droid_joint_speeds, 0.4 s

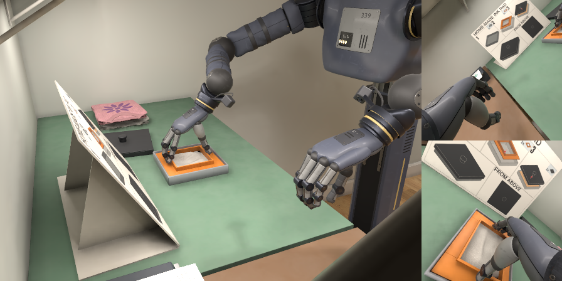R joints 62 32 -80 93 30 -73 76, 605 -122 35, 1 2 -100, 99 -16 1, 96, tips 14 -15 122, 20 105 125, 4 104 125, -12 104 122, -28 98 106. L joints 55 71 -62 104 65 -41 17, 575 328 132, 16 -6 -98, -93 34 -17, 35, tips 15 -22 124, 21 -72 126, 4 -72 125, -13 -73 122, -28 -74 109. Torso joints 673. Camera 1016 711 483, -46 -79 -40, -86 51 -2

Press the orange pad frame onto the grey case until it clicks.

[-0.05, -0.02, -0.01, -0.07, -0.04, 0.06, 0.01, 0.07, 0.000, 0.000, 0.000, 0.000, 0.000, 0.000, 0.000, 0.000, 0.000, -0.001, 0.003, 0.001, 0.000, 0.000, 0.000, 0.00, -0.01, 0.00, -0.02, 0.01, -0.01, -0.01, 0.64, 0.000, 0.000, 0.000, 0.000, 0.000, 0.000, 0.000, 0.000, 0.000, 0.000, 0.000, 0.000, 0.000, 0.000, 0.000, -0.001]
